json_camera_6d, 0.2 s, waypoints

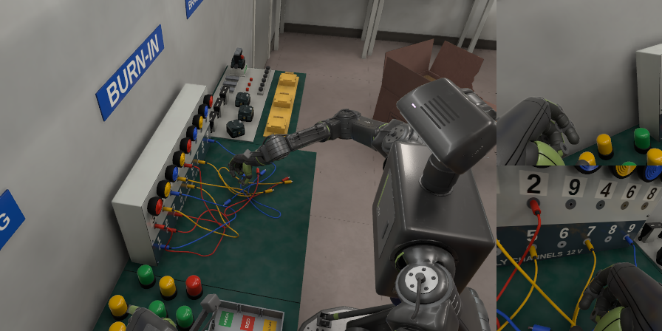R -41 54 1339, -29 83 47, -59 -54 59, 10, tips 17 30 107, 18 65 108, 7 44 74, -10 40 66, -21 39 60. L -198 324 821, -12 25 96, 91 42 1, 10, tips 18 -30 106, 18 -65 108, 6 -44 74, -10 -40 67, -21 -39 59. Base. Camera 1030, 1 -74 -67
{"right": {"position": [-0.041, 0.054, 1.339], "rotation": [-0.749, 0.103, -0.654, -0.593, -0.544, 0.594], "gripper": 0.010, "thumb": [0.017, 0.030, 0.107], "index": [0.018, 0.065, 0.108], "middle": [0.007, 0.044, 0.074], "ring": [-0.010, 0.040, 0.066], "little": [-0.021, 0.039, 0.060]}, "left": {"position": [-0.198, 0.324, 0.821], "rotation": [0.399, -0.873, 0.281, 0.909, 0.418, 0.008], "gripper": 0.010, "thumb": [0.018, -0.030, 0.106], "index": [0.018, -0.065, 0.108], "middle": [0.006, -0.044, 0.074], "ring": [-0.010, -0.040, 0.067], "little": [-0.021, -0.039, 0.059]}, "base": [0.000, 0.000, 0.000]}

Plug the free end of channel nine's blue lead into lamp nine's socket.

{"right": {"position": [-0.053, 0.092, 1.352], "rotation": [-0.686, 0.170, -0.708, -0.680, -0.497, 0.539], "gripper": 0.009, "thumb": [0.017, 0.030, 0.107], "index": [0.017, 0.065, 0.108], "middle": [0.007, 0.044, 0.074], "ring": [-0.010, 0.040, 0.067], "little": [-0.021, 0.039, 0.060]}, "left": {"position": [-0.198, 0.324, 0.821], "rotation": [0.394, -0.874, 0.285, 0.910, 0.414, 0.012], "gripper": 0.011, "thumb": [0.018, -0.029, 0.106], "index": [0.018, -0.066, 0.108], "middle": [0.007, -0.044, 0.075], "ring": [-0.010, -0.040, 0.066], "little": [-0.022, -0.039, 0.059]}, "base": [0.000, 0.000, 0.000]}
